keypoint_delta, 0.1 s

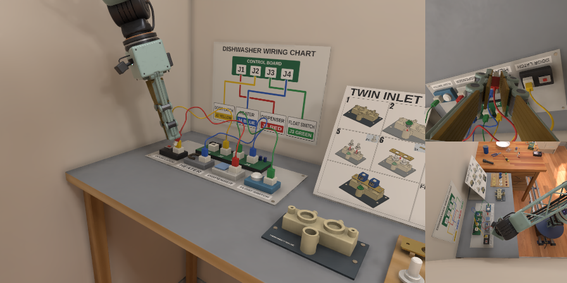R -111 257 816, 30 95 -3, -40 15 90, 15. Base. Camera 379, 1 33 94, 100 -3 0

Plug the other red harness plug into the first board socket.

R511507510535483553544477524 B500500500
